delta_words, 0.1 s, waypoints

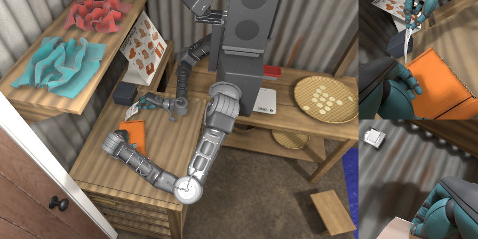R -229 1043 872, -84 54 5, -51 -83 23, 0, tips 15 41 124, 17 51 125, 6 45 64, -10 42 56. L -276 1081 656, -1 100 1, 9 1 -100, 41, tips 15 -19 124, 21 -75 125, 4 -75 125, -13 -76 121. Base. Camera 1216, -1 80 60, 100 2 0

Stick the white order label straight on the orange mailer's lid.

R left 13 up 2 near 76 ccw 3t503510497i501491497m500500500r500501499 L right 0 tipaway 0 close 1t500500500i500500500m500500500r500500500 B500500500
